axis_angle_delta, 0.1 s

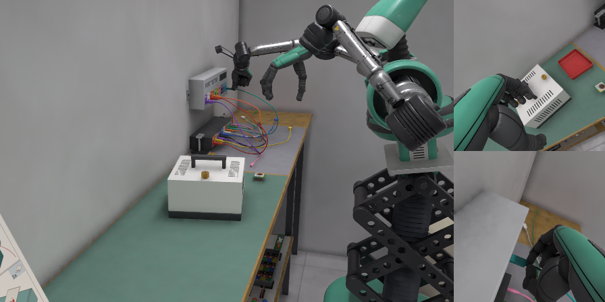R 679 -362 184, 28 -8 -96, -6 -100 7, 0, tips 14 39 107, 19 53 109, 7 45 65, -10 43 58, -22 41 53. L 370 331 309, 0 0 -100, -100 0 0, 61, tips 15 -9 125, 21 -85 126, 4 -85 125, -12 -86 122, -27 -87 110. Base. Camera 209 1541 538, 24 -92 -30, -97 -26 1

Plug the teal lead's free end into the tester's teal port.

right position: 0.8 0.3 0.0; rotation: 0.02 -0.22 0.97 0.5; thumb: 0.6 2.2 -1.5; index: 0.5 -2.2 -1.7; middle: 0.0 0.0 0.0; ring: 0.0 0.0 0.0; little: 0.0 0.0 0.0
left position: 0.3 0.0 -0.1; rotation: -0.22 0.98 0.01 0.2; gripper: 6.1; thumb: 0.0 0.0 0.0; index: 0.0 0.1 0.0; middle: 0.0 0.0 0.0; ring: 0.0 0.0 0.0; little: 0.0 0.0 0.0
base: 0.0 0.0 0.0
